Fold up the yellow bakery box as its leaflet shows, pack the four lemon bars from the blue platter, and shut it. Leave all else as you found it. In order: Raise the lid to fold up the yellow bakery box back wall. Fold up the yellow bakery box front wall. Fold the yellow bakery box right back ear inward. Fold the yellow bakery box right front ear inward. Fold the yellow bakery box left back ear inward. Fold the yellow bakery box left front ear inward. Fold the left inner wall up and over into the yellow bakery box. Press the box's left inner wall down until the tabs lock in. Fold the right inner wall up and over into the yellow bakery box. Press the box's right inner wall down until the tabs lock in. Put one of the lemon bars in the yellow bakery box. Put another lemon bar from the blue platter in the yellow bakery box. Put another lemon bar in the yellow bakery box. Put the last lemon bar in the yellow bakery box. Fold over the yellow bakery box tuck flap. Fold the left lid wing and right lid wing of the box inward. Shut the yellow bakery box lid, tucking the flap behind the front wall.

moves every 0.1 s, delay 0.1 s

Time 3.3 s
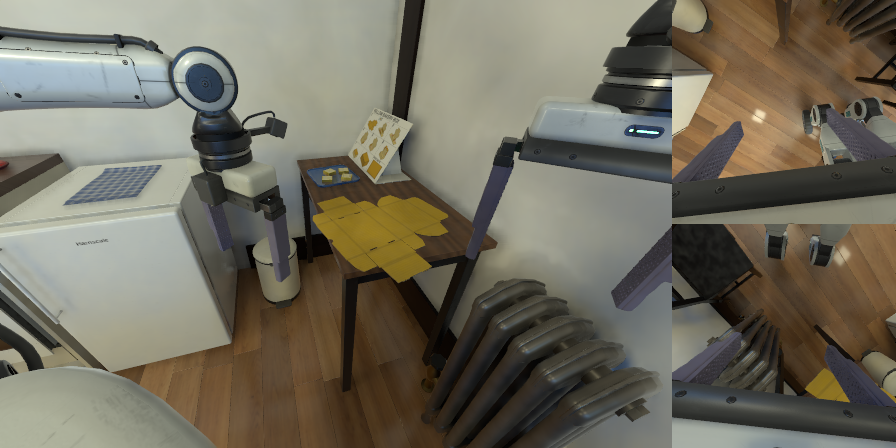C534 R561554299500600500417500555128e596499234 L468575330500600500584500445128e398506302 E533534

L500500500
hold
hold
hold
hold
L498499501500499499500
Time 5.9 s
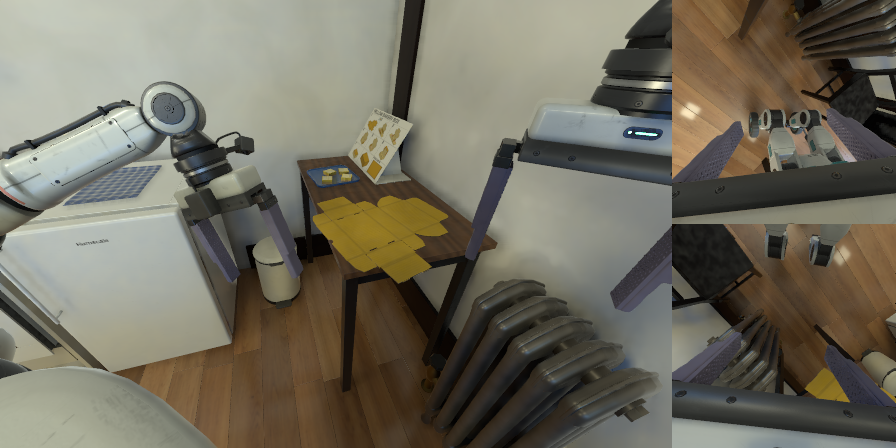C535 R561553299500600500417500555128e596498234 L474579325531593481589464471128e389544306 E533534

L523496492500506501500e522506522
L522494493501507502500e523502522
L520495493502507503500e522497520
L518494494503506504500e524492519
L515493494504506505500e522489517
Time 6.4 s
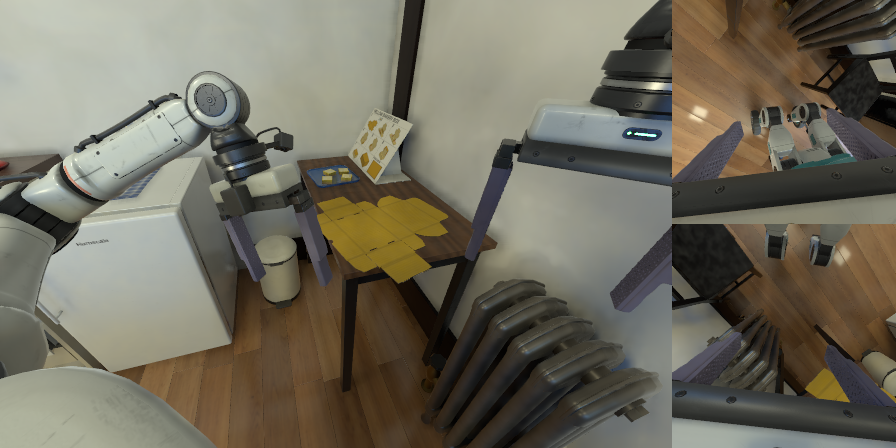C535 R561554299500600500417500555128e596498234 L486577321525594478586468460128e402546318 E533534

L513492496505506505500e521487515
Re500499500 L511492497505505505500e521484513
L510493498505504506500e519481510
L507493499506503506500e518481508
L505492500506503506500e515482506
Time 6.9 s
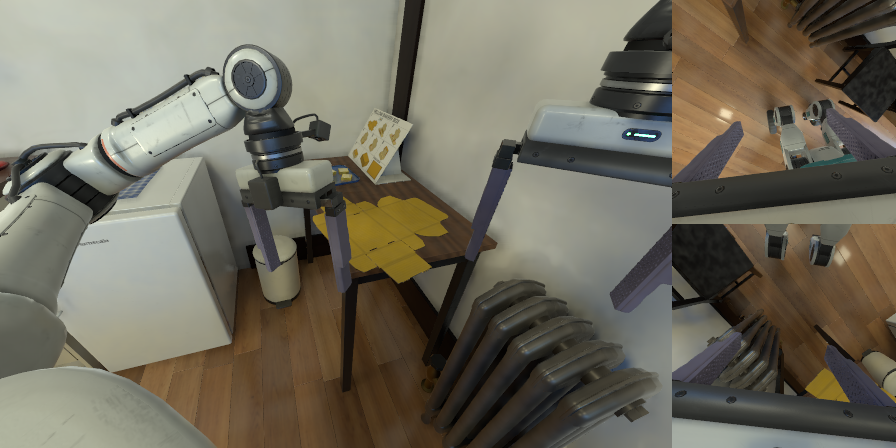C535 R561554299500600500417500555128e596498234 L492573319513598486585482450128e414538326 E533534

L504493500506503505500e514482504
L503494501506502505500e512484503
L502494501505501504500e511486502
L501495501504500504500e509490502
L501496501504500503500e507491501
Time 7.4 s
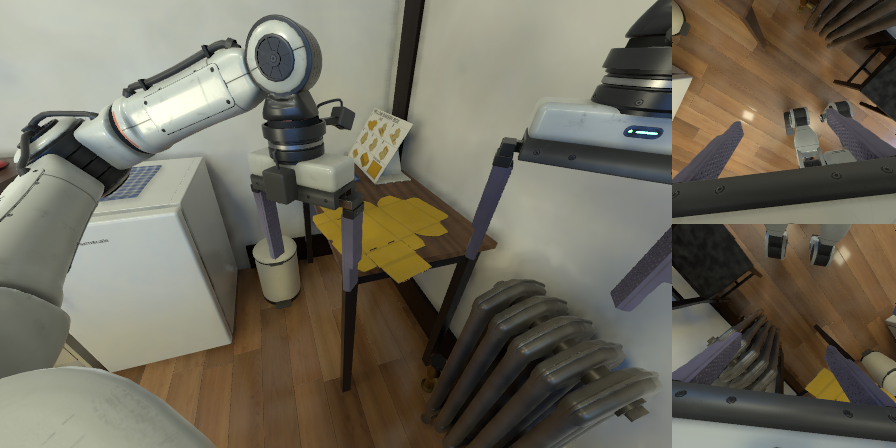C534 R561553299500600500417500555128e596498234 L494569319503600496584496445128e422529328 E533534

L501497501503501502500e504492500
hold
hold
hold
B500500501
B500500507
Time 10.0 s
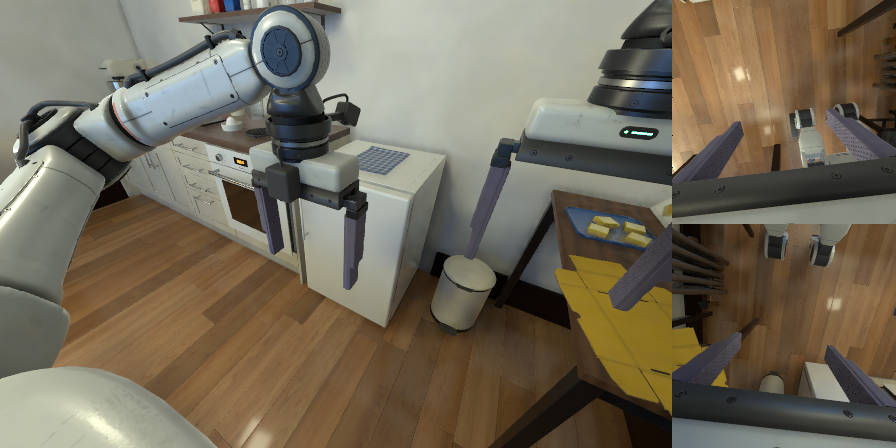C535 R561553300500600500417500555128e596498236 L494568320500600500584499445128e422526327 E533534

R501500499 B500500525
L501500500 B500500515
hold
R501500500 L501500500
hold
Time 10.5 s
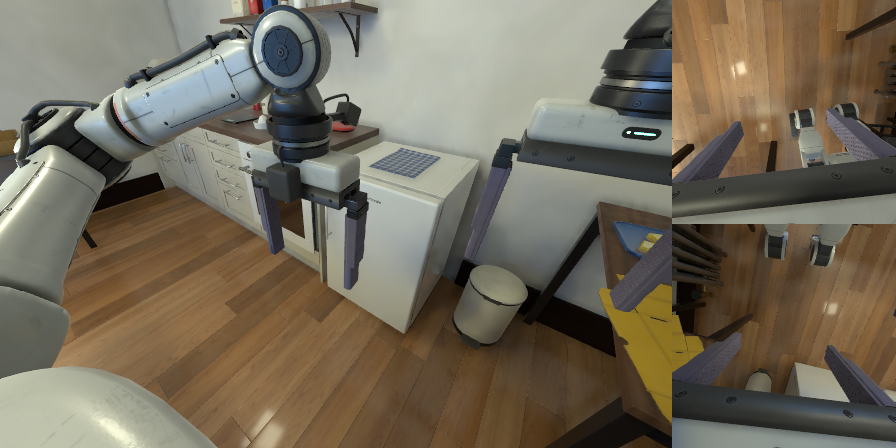C535 R561553299500600500417500555128e596498234 L494568320500600500584499445128e424526328 E533534

hold
hold
E497502
E479510
E449525
E420539
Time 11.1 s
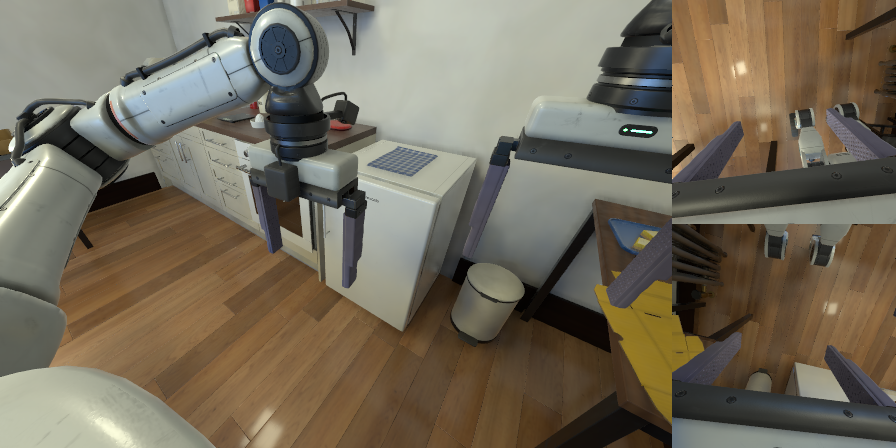C535 R559553301500600500415500553128e596498236 L492568320500600500585500447128e421526327 E531535

E403547
E408545
E432533
hold
hold
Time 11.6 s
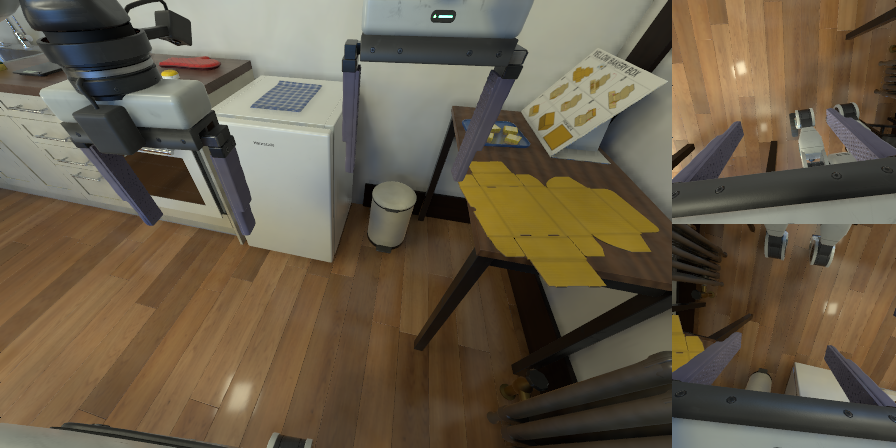C548 R521548321500600500400500510128e582493280 L452563307500600500600500491128e386521282 E505548

hold
hold
hold
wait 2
B503500503
B510500510
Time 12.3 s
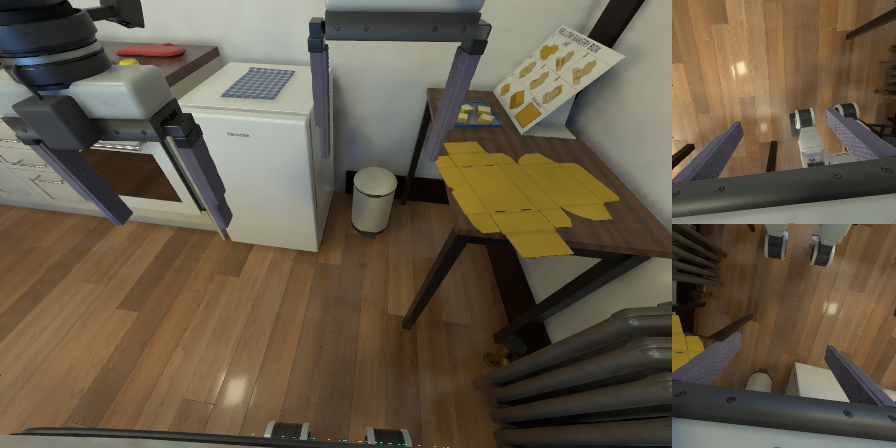C549 R517548321500600500400500506128e581493283 L449563306500600500600500494128e384521278 E503549

B520500521
B530501532
R499501502 L499501501 B540502541
B548502549
B554502557
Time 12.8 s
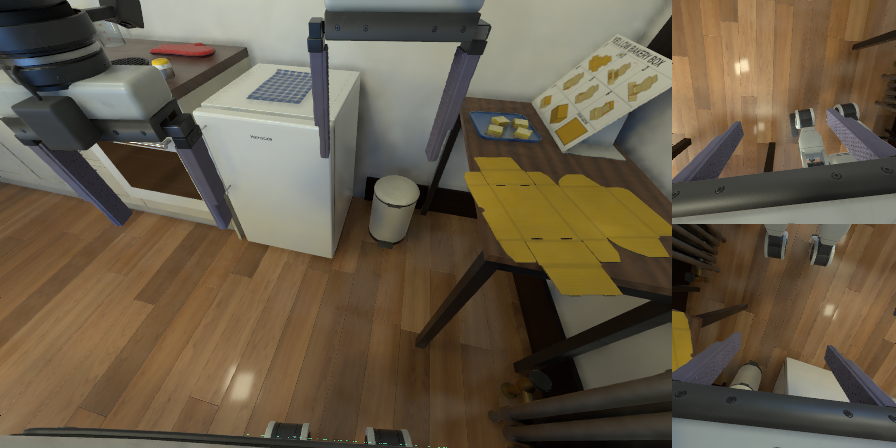C549 R517548322500600500400500506128e582493279 L449563306500600500600500494128e385521278 E503549

B560503563
R499500500 L499500500 B564504567
B566505570
B567505571
B567504570
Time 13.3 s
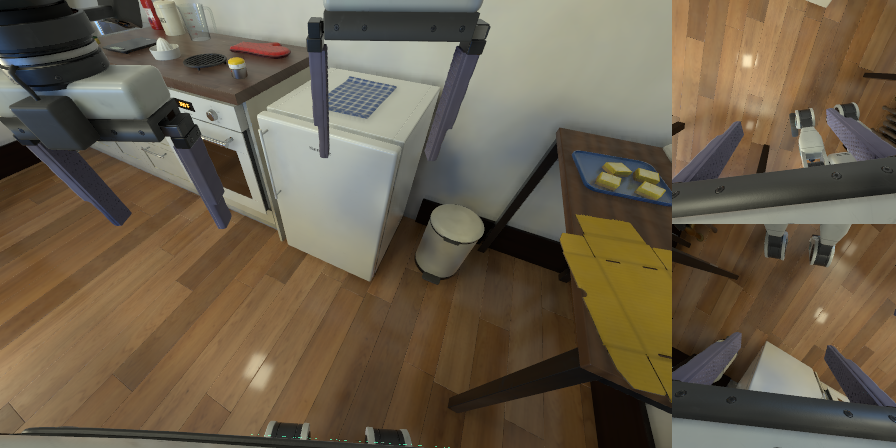C549 R517548321500600500400500506128e580493283 L449563306500600500600500494128e384521278 E503549

B565504568
B562504565
B557503560
B550503553
B543502545
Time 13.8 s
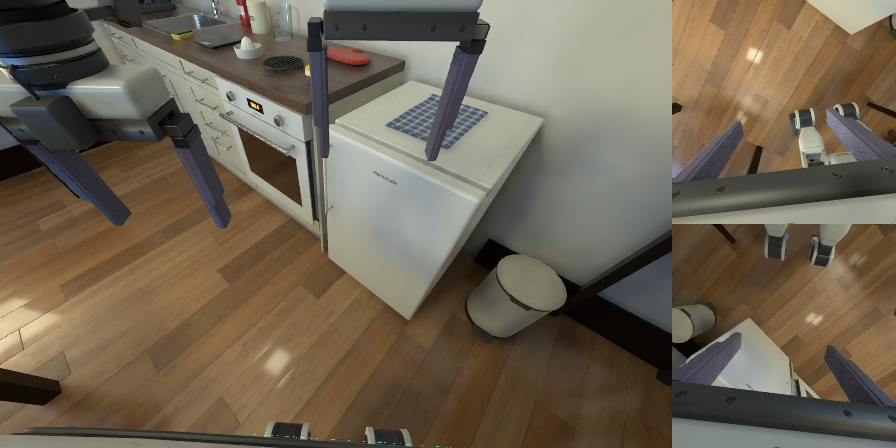C549 R517548321500600500400500506128e581493278 L449563306501600500600499494128e385521277 E503549

B534501536
B525500526
L501499499 B515500516
R501499498
L501500499 B501500498
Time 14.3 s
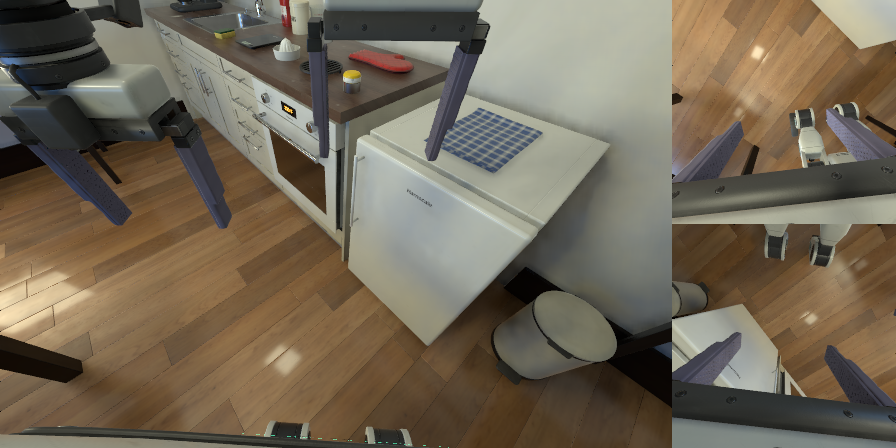C549 R517548321500600500400500506128e580493282 L449563306501600499600499494128e384521278 E503549

R501499499 B502500492
B505500487
B507500482
L500500501 B508500477
B510500472
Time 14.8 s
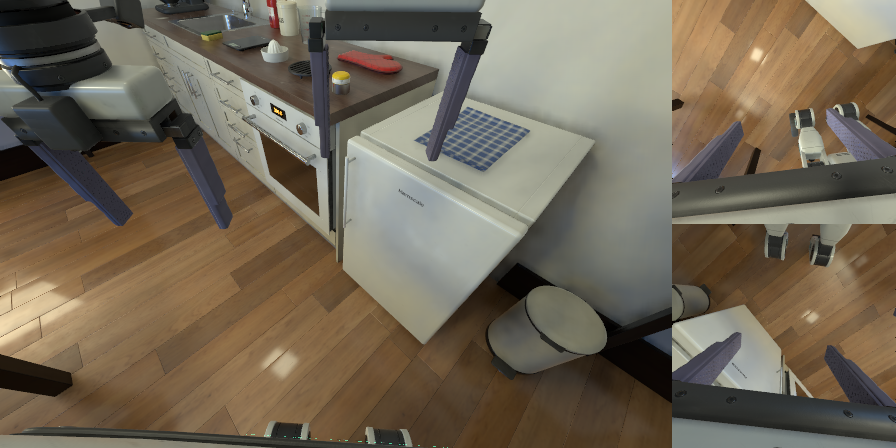C549 R518548321500600500400500506128e581493282 L449563306500600500600500494128e384521278 E503549

R501500500 B511500467
L501500501 B513499462
B514499458
B516499454
B517500449
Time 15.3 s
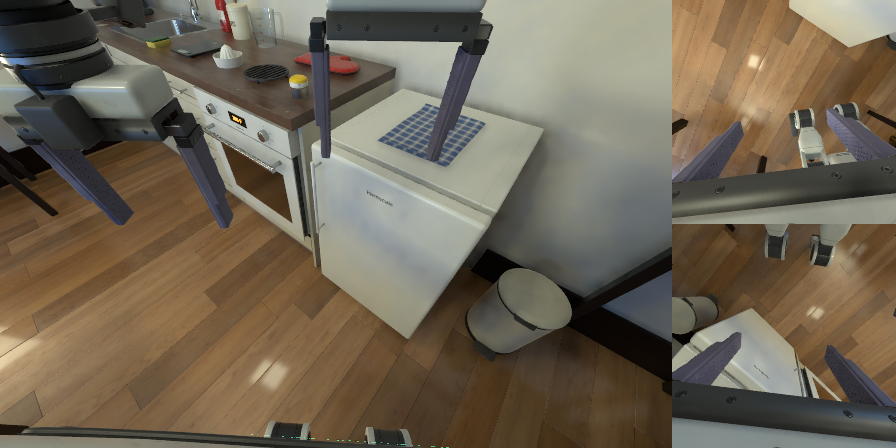C549 R518548321500600500400500506128e581493282 L450563306500600500600500494128e384521278 E503549

B519499445
B520499441
R501500500 L501500500 B521499437
B522499434
B524498431
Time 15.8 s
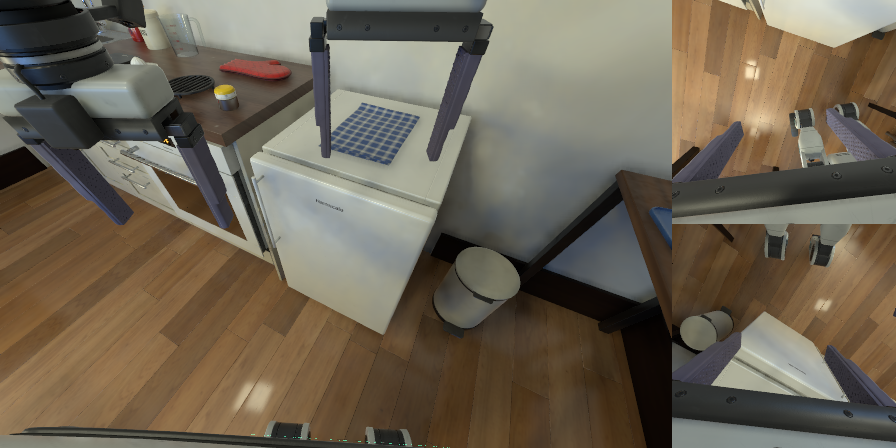C549 R518548321500600500400500506128e579493283 L450563306500600500600500494128e383521274 E503549

B525498428
B525498425
B526498423
B527498421
B527498419
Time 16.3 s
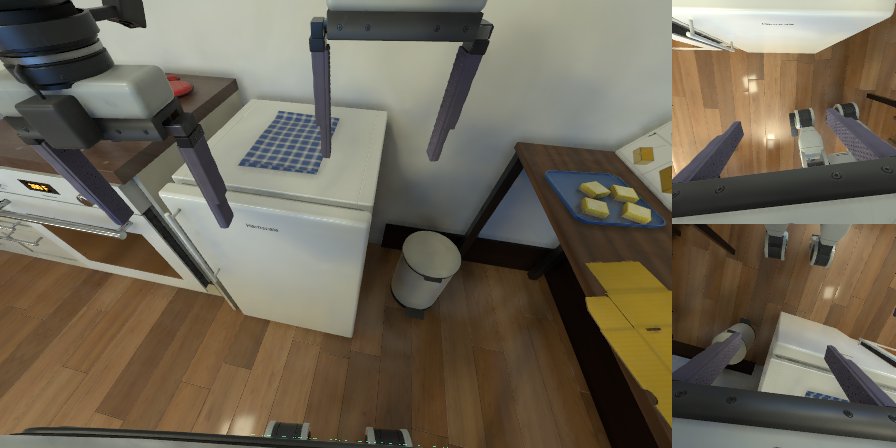C549 R518548321500600500400500506128e581493282 L450563306500600500600500494128e384521279 E503549

R501500500 B528498417
L501500500 B528498416
B529498415
B529498414
B529498414
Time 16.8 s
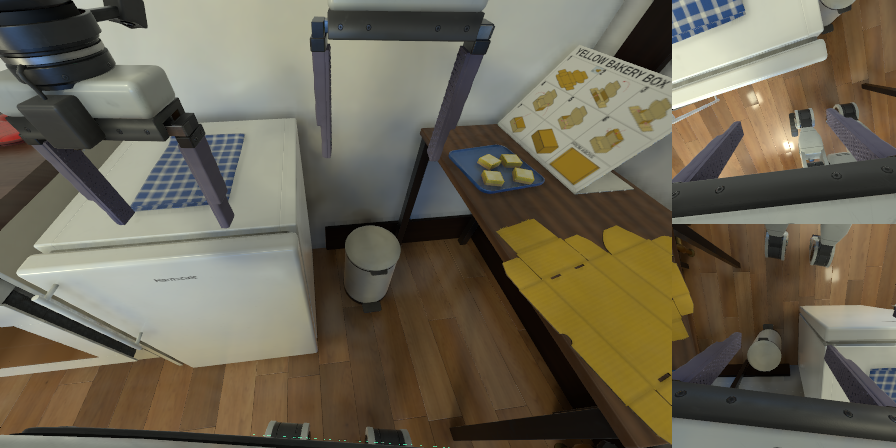C549 R518548321500600500400500506128e579493283 L450563306500600500600500494128e382521273 E503549

B529497414
B529497414
B529498414
B528498415
B528498417
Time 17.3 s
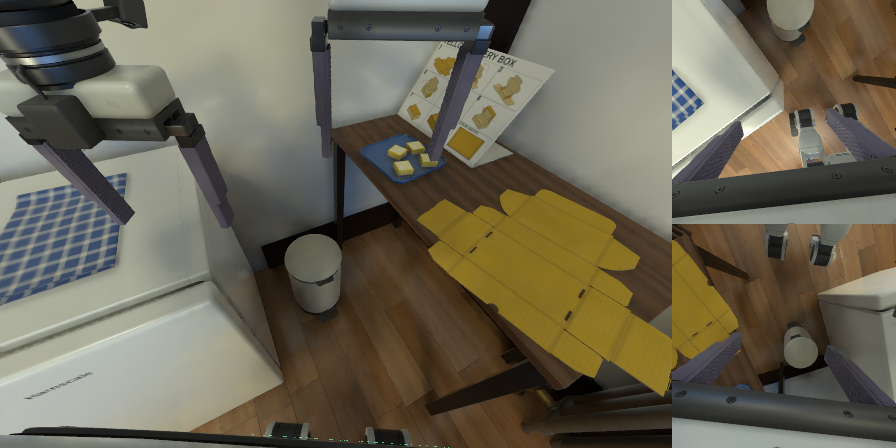C549 R518548321500600500400500506128e579493283 L450563306500600499600500494128e382521273 E503549

B528498419
B527498420
B526498422
B525498425
R500500500 B525498427
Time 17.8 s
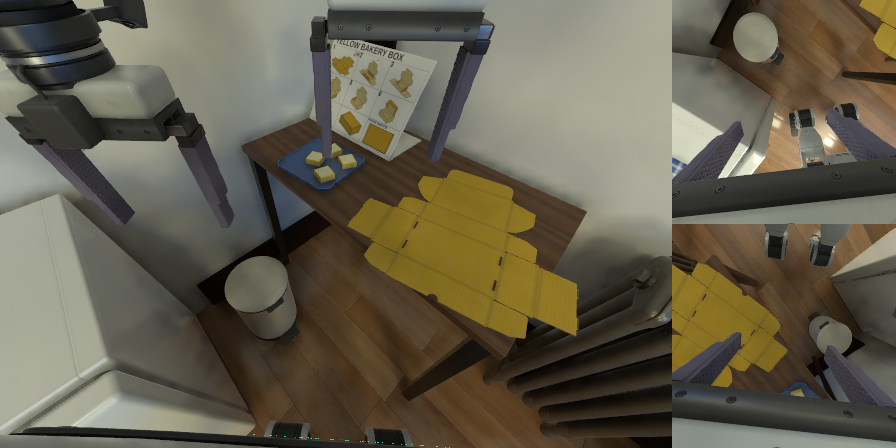C549 R518548321500600500400500506128e579493283 L450563306500600499600500494128e383521274 E503549

B524499430
B523499433
B521499437
B520499440
B519499444
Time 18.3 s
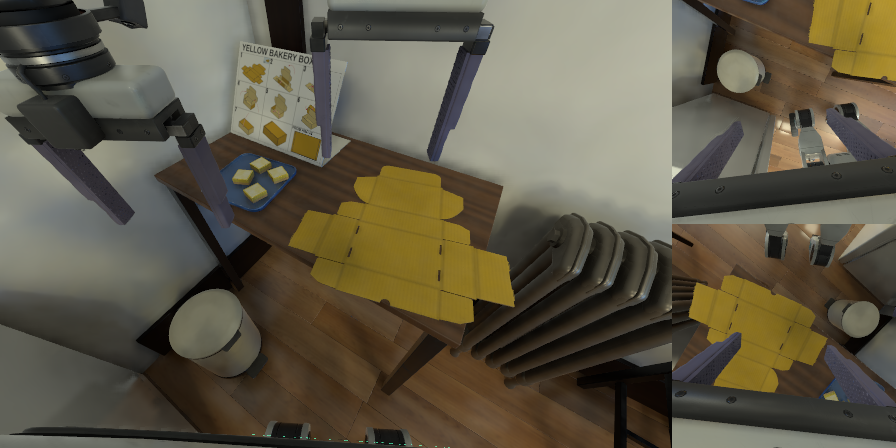C549 R518548321500600500400500506128e581493282 L450563306500600499600500494128e384521279 E503549

L499500500 B518499448
B516499452
B514499456
R499500499 L500499499 B513499461
B512500466
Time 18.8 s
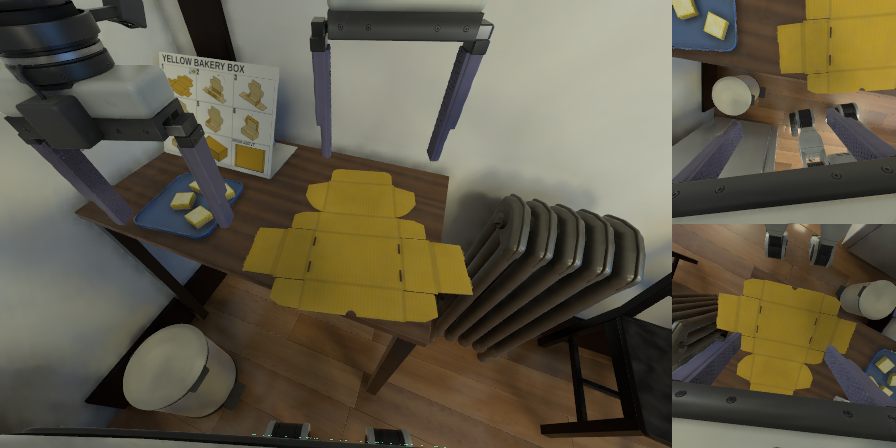C549 R518548321500600500400500506128e580493283 L450563306500600500600500494128e383521276 E503549

R499500500 B510500471
B508500476
B507500481
B505500485
L499501500 B503500490
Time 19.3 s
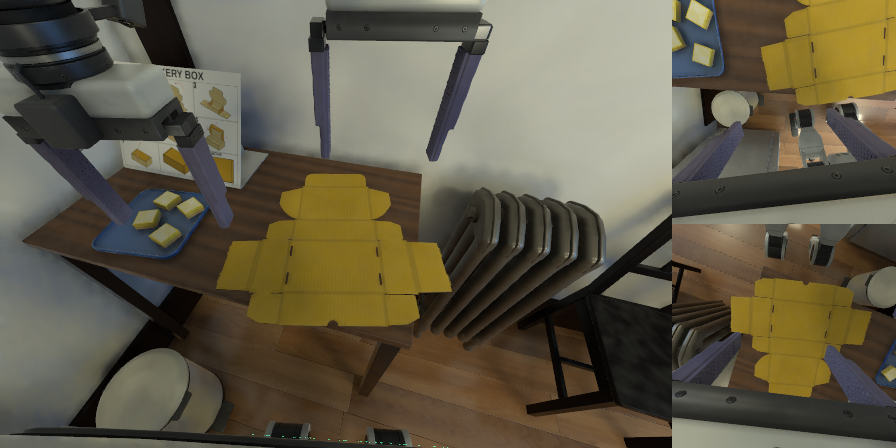C549 R518548321500600500400500506128e581493282 L450563306500600500600500494128e384521278 E503549

L499500499
hold
R499500500
hold
hold
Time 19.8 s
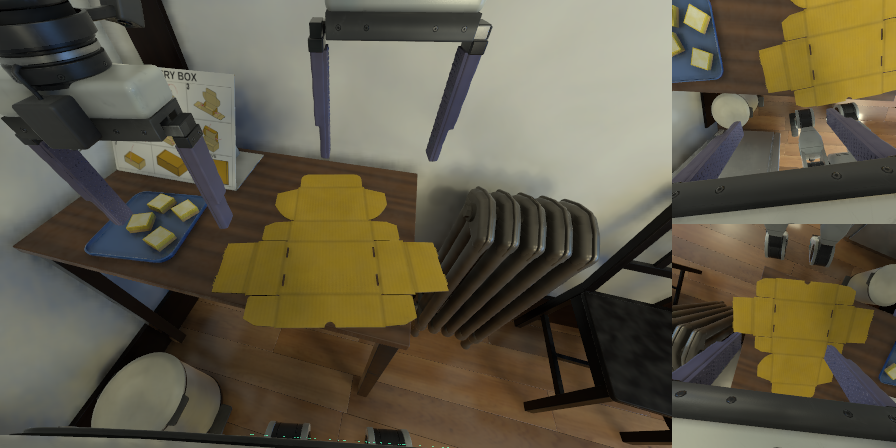C549 R517548321500600500400500506128e581493282 L449563306500600500600500494128e384521278 E503549

R504507503500500500467 L500505506500500500465e500497499
R509516507501499500460 L501512513501500500460e501497500
R518530514502499500460 L502522523502499500460e503503504
R524541519502499500460 L503531532503498500460e505511509
R528548523502499500500 L503537538503498500460e508512512
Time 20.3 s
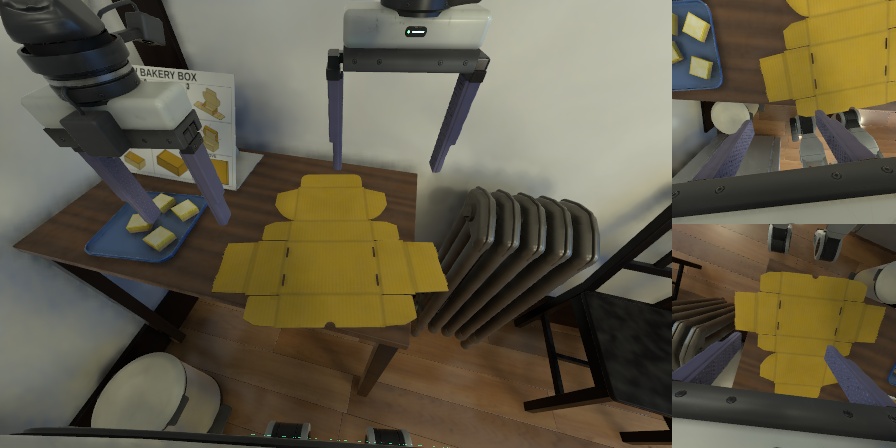C549 R523557326500600502400500505120e584496283 L450570313500600502600500495083e385521279 E503549

R529550524503498500460 L503538540503499500460
R529550523504498500460 L503538541504499500460
R529549523503499500460 L503538540504499500465
R529549523503499500460 L503538540504498500500
R528550523503498500460e512522502 L503538538504498500500
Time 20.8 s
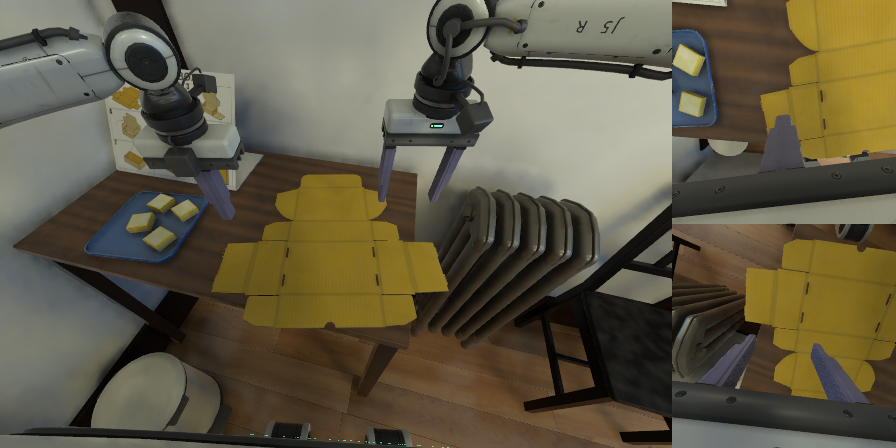C549 R539585338500600507400500503074e596510286 L452590335500600506600500498000e390528286 E503549

R523549520503499500460 L503539530504499500500
R517547516503500500460 L502539522
R509545510502499500476 L501539513
R504542506 L500536507e503513502
R500531504 L500527503e503508502
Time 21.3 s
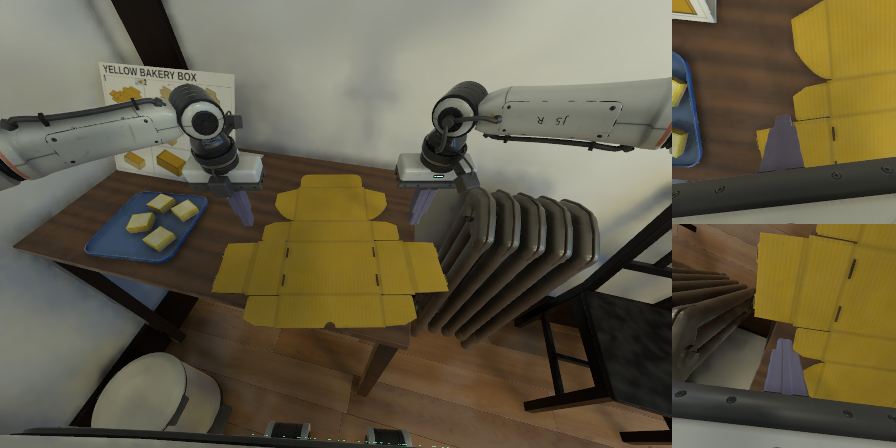C549 R548611346500599510400500500000e600523287 L453612347500600510600500499000e396538291 E503549

R499519502 L500517501
R500508501 L500508500
L500502500
hold
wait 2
R500503500 L500503500
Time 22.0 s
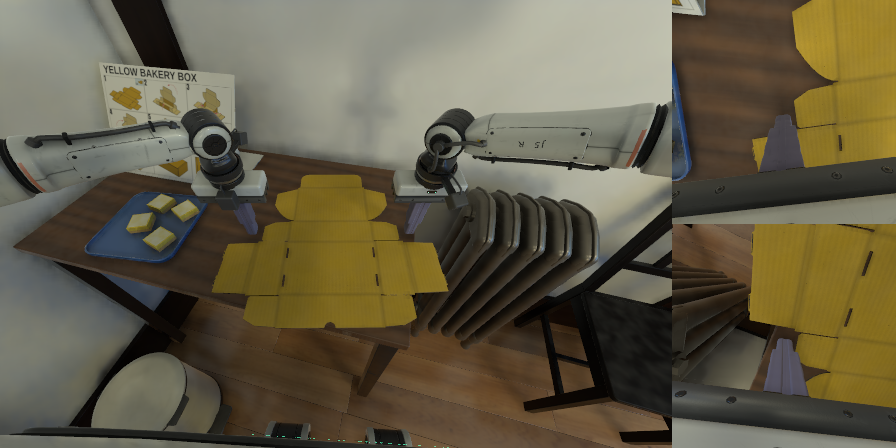C549 R548618347500599511400500500000e599528289 L453618348500599510600500499000e397541292 E503549

R500506500 L500507500
R499511500500501499500 L499511500
R499512500 L499512500
R499510500 L500510500
R500506499 L501506499
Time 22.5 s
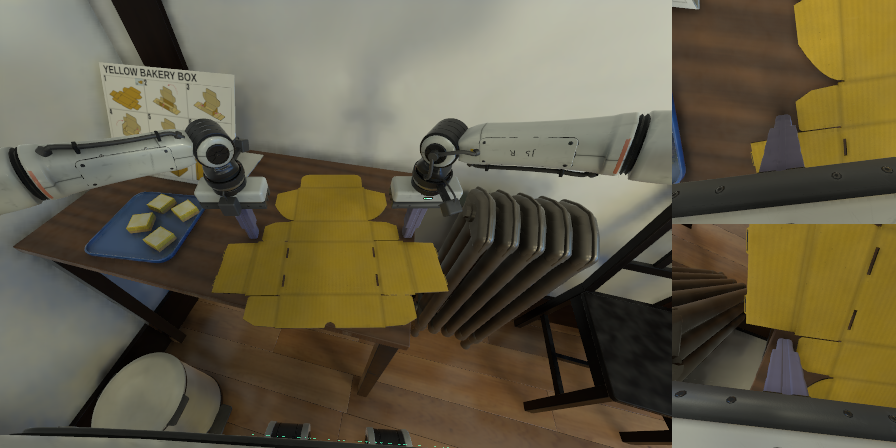C549 R548623347501599511400501501000e598530290 L453623348500599510600500499000e397542292 E503549

R500503497 L501503498
R501503494499500500500 L501503495
R504503485499501500500 L503503490
R507503477499502500500 L506503486499501499500
R511503473498503500500 L511503483499503499500
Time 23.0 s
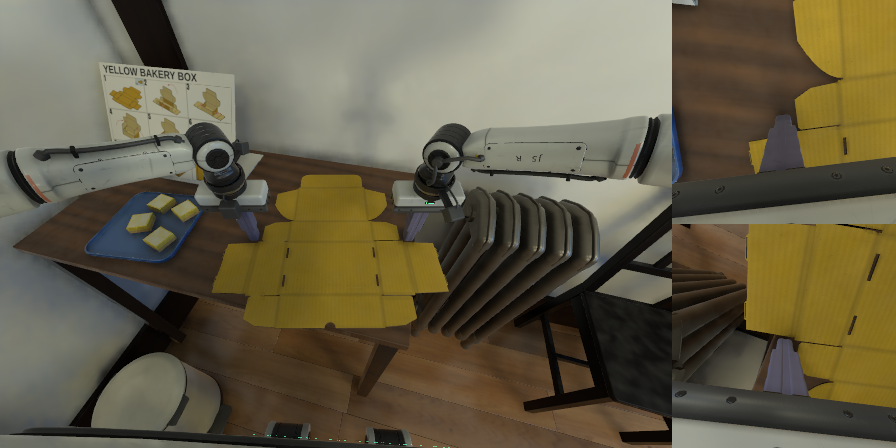C549 R549623344500599512400500502000e599530289 L453623346500599511600500499000e396543291 E503549

R513503472498503500500 L514503482499504500500
R511503477498503500500 L514503485499504500500
R508503485 L511503489
R505503492
L503503496
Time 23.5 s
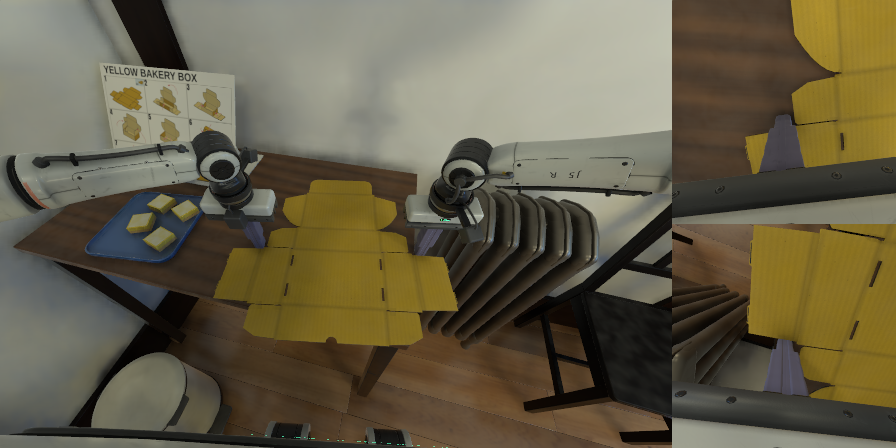C549 R554624334500599511400500507000e608528283 L458623340500599512600500494000e396543291 E503549

L503503497
hold
R499499500500500499510 L502502498
R500495500500500500509 L502498498
R500489501500501501528e499491499 L502491497498499499500
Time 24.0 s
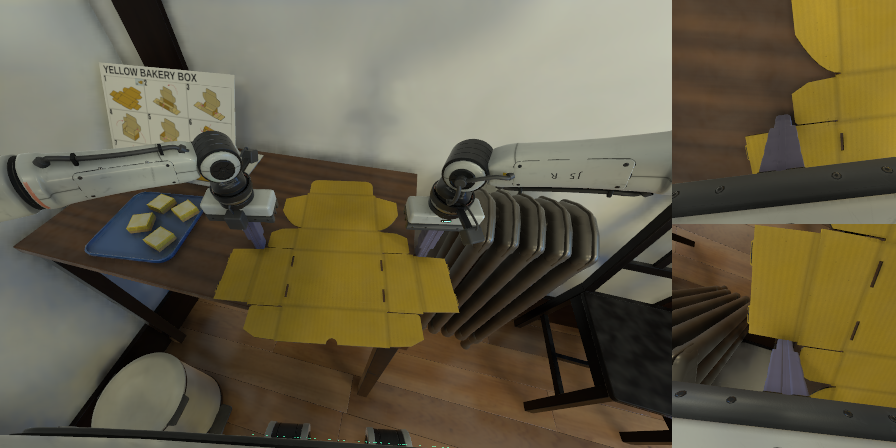C549 R553623333501599510400501506000e608528283 L458623340501599511600500494000e396543291 E503549

R498482503497507503500e500491499 L503482495495493495500e497493500
R495479506494515506540e499496500 L505479491491485491500e494492496
R493483510490525512500e499503501 L508483485486475486500e490499491
R491488513486533516529 L511489480481467481500e486506488
R490491515484538518500 L512492477478463478500
